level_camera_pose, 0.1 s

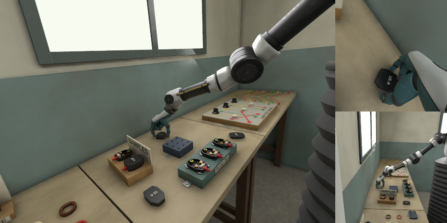R -68 359 759, 0 100 0, -95 0 31, 39, tips 15 10 124, 15 83 125, 6 44 74, -10 40 66, -21 39 60. Base. Camera 375, -3 30 95, 100 9 0
R483590440500600500405500531039t500500500i500500500m500500500r500500500l500500500 B500500500

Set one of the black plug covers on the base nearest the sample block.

R483590440500600500405500531030t500506500i500495500r500500501
